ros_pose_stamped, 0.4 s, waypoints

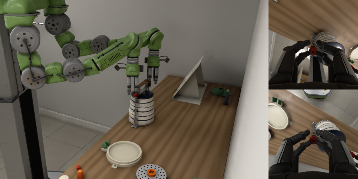R 522 -27 219, 2 -1 -100, -8 100 -1, 15, tips 18 -16 147, 18 15 146, -18 16 147, -18 -14 146. L 625 138 217, 0 0 -100, 8 -100 0, 15, tips 19 15 147, 18 -15 147, -18 -16 147, -18 16 147. Base. Camera 576 -1199 724, -4 92 -39, 100 5 3
right_pose: {position: {x: 0.5218, y: -0.0273, z: 0.2189}, orientation: {x: -0.041, y: 0.999, z: -0.003, w: 0.008}}
right_gripper: {position: 0.0146}
right_thumb: {thumb_x: 0.0183, thumb_y: -0.0156, thumb_z: 0.1465}
right_index: {index_x: 0.0184, index_y: 0.0150, index_z: 0.1462}
right_middle: {middle_x: -0.0184, middle_y: 0.0156, middle_z: 0.1470}
right_ring: {ring_x: -0.0184, ring_y: -0.0138, ring_z: 0.1464}
left_pose: {position: {x: 0.6254, y: 0.1382, z: 0.2168}, orientation: {x: 0.999, y: 0.041, z: -0.002, w: 0.001}}
left_gripper: {position: 0.0148}
left_thumb: {thumb_x: 0.0187, thumb_y: 0.0155, thumb_z: 0.1468}
left_index: {index_x: 0.0184, index_y: -0.0153, index_z: 0.1467}
left_middle: {middle_x: -0.0184, middle_y: -0.0160, middle_z: 0.1468}
left_ring: {ring_x: -0.0184, ring_y: 0.0156, ring_z: 0.1465}
base: {forward: 0.0000, left: 0.0000, turn_left: 0.000}

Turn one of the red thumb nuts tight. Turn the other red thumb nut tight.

right_pose: {position: {x: 0.5250, y: -0.0376, z: 0.2204}, orientation: {x: -0.364, y: 0.931, z: 0.000, w: 0.001}}
right_gripper: {position: 0.0148}
right_thumb: {thumb_x: 0.0181, thumb_y: -0.0153, thumb_z: 0.1468}
right_index: {index_x: 0.0184, index_y: 0.0153, index_z: 0.1463}
right_middle: {middle_x: -0.0184, middle_y: 0.0156, middle_z: 0.1462}
right_ring: {ring_x: -0.0184, ring_y: -0.0178, ring_z: 0.1484}
left_pose: {position: {x: 0.6208, y: 0.1496, z: 0.2192}, orientation: {x: 0.931, y: 0.366, z: 0.000, w: 0.000}}
left_gripper: {position: 0.0147}
left_thumb: {thumb_x: 0.0187, thumb_y: 0.0162, thumb_z: 0.1468}
left_index: {index_x: 0.0184, index_y: -0.0152, index_z: 0.1463}
left_middle: {middle_x: -0.0184, middle_y: -0.0149, middle_z: 0.1472}
left_ring: {ring_x: -0.0184, ring_y: 0.0162, ring_z: 0.1469}
